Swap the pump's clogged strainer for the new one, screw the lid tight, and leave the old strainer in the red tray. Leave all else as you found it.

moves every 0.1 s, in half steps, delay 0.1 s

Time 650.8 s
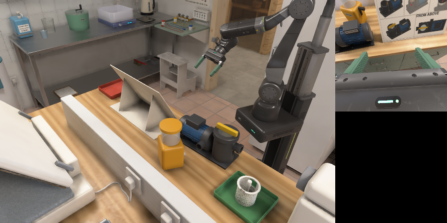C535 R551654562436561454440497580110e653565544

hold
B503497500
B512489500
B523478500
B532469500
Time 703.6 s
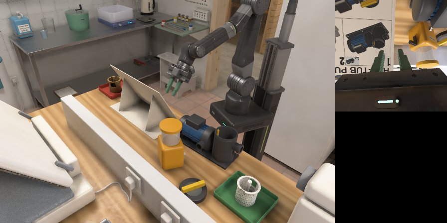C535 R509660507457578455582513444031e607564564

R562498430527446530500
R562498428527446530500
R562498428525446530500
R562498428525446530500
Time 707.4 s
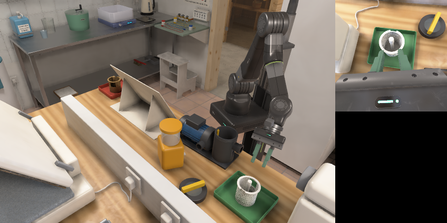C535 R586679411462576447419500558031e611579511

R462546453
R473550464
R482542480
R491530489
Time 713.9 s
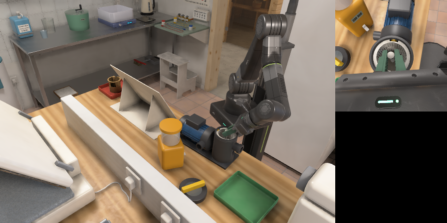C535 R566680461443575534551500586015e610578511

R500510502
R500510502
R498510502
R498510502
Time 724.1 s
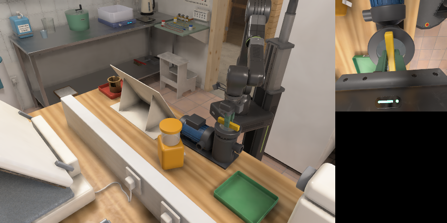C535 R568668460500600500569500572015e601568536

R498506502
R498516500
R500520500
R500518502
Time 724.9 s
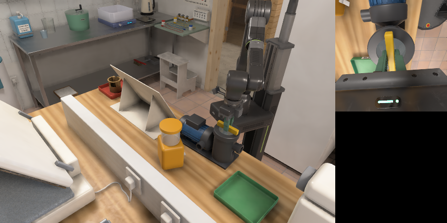C535 R568673460501600499569500572015e601569534

R500508502
hold
hold
R500508502502516502500
R500508502502536502500
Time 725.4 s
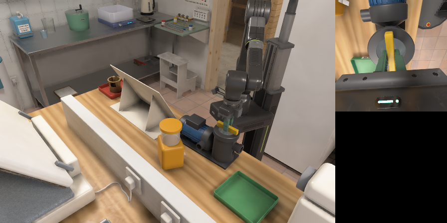C535 R567673460501600499570500571015e601569534

R500506502502558500500
R502506502502578500500
R502506500502594500500
R502506500502604500500
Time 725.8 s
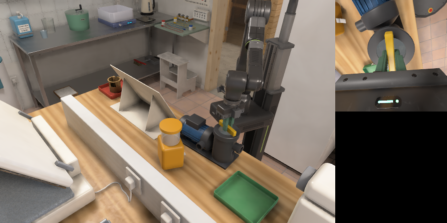C535 R567673460500600499595500530015e601569534

R502504500502608500500
R502504502502608500500
R502504502502608498500
R502504502502608498500
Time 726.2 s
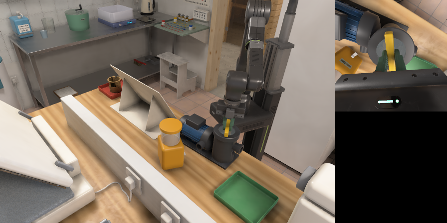C535 R567673460500600499588500452015e601569534

R502502500502608498500
R502502500500608498500
R502502500500608498500
R502500500500608498500
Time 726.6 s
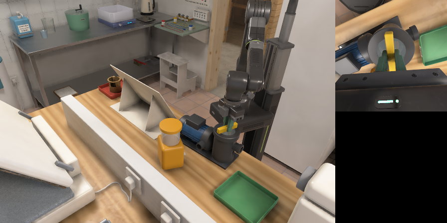C535 R567674460499600500526500403015e601569533

R502500500500608498500
R502500500500604498500
R502500500500590498500
R502498500498570498500
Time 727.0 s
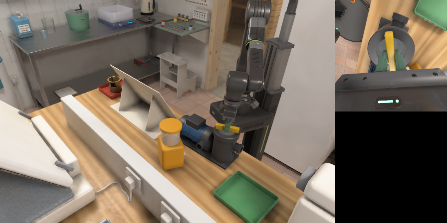C535 R567674460499600500458500409015e601569533

R502498500498540498500
hold
hold
R502500500498502498540
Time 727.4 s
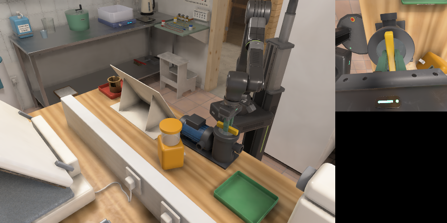C535 R567674460500600500431500427015e601569533

R502500500498500498540
R502500500498494498540
R502500500498488498540
R500498502500478498540
R500498504500466500540
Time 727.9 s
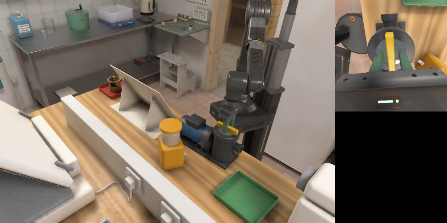C535 R568674459500600500436500423056e601569533

R500498502498450500540
R500498502500436500526
R498500502500420500500
R500500502500404500500
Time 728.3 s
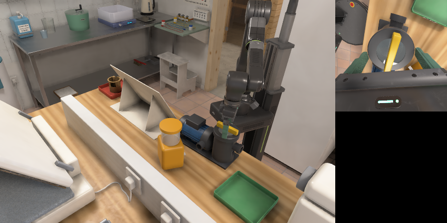C535 R568674460500600500473500404110e601569533

R500498502500396500500
R500498502500392500500
R500500502500392500500
R500500504500392500500
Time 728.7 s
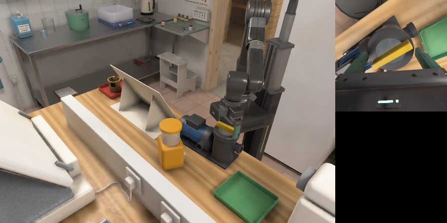C535 R568674459500600500550500413110e601569533

R498498504500390500500
R498498502500390500500
R500498502500390500500
R500500502500390500500
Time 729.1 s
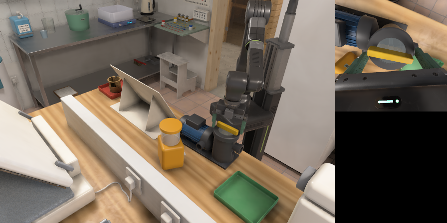C535 R568674460500600500598500479110e601569533

R500500502500392500500
R500500502500398500500
R500498502500414500500
R500498502500434500500
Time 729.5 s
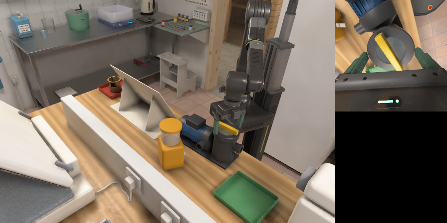C535 R568674460500600500584500555110e601569533

R500498502498464500500
hold
R498500504500500500500
hold
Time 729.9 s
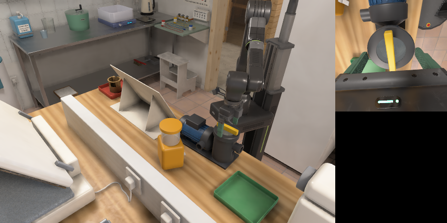C535 R568674460500600500569500572110e601569533

hold
R500498502
R500498502500500500460
R500498502500500500460
R500498502500500500460
hold
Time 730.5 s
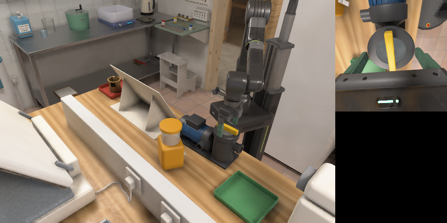C535 R568674460500600500569500572110e601569533

R500500502500504500500
R500500502500510500460
R500500502500520500460
R500498504500536500460
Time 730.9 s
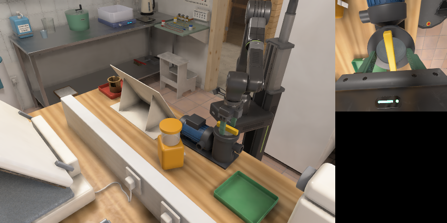C535 R568674459500600500575500566070e601569533

R500498504500558500460
R498500502500580500460
R498500502500592500466
R500500502500598500500
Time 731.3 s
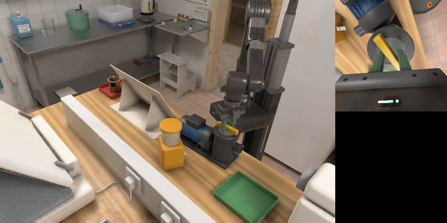C535 R568674460500600500599500516031e601569533

R500498502498600500500
R500498502500600500500
R502498502500600498500
R502498502500600500500
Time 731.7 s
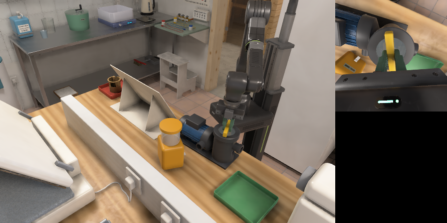C535 R567674460500600500583500444015e601569533

R502498502500600500500
R502498502500600498500
R502498502500600500500
R502498502500600500500
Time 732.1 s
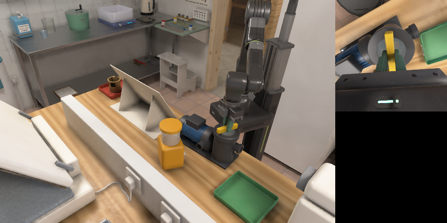C535 R567674460500600500521500402015e601569533

R502498502500600500500
R502498502500600500500
R502498500500592500500
R502498500500578500500
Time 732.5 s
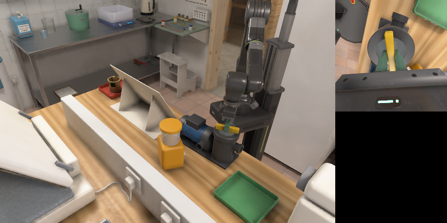C535 R567674460500600500450500413015e600569533

R502498500500552500500
R502498500500524500500
hold
hold
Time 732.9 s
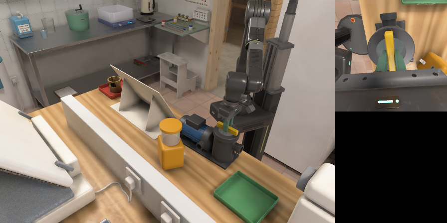C535 R567674460500600500430500428015e601569533

R500498502500500500500
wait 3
R502498500500498500540
R502498500500498500540
R502498500498494500540
R502498500500486500540
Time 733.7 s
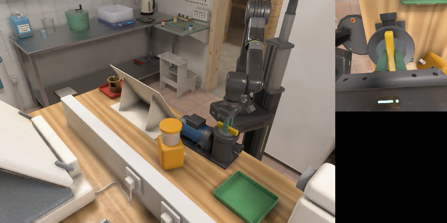C535 R567674460500600500432500427038e601569533

R500498502500476500540
R500498502500466500540
R500500504500450500533
R500500502500434500500
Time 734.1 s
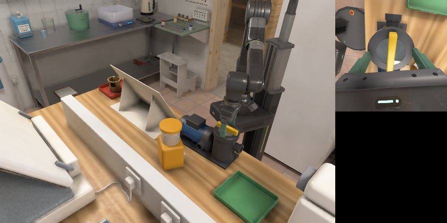C535 R568674460500600500454500411110e601569533

R500498502500418500500
R498498502500406500500
R498498502500398500500
R500500502500394500500
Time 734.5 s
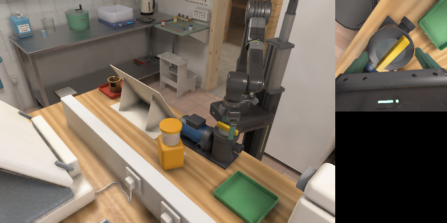C535 R568674460500600500511500401110e601569533

R500500502500390500500
R500498504500390500500
R500498504500392500500
R500500502500390500500
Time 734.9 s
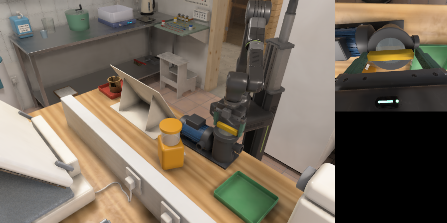C535 R568674460500600500581500441110e601569533

R500500502500390500500
R498498502500392500500
R498498502500392500500
R500498502500396500500
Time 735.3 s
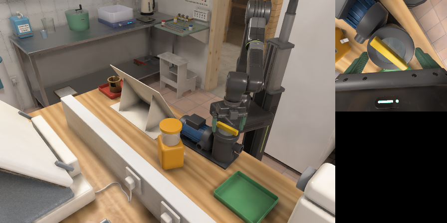C535 R567674460500600500595500530110e601569533

R500500502500414500500
R500498502500436500500
R500498502500464500500
hold
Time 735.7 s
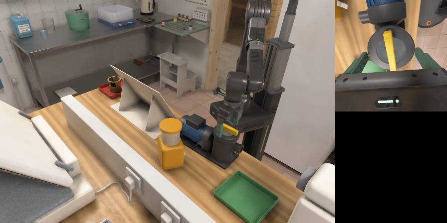C535 R568674459500600500570500572110e601569533

hold
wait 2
R498500504
hold
hold
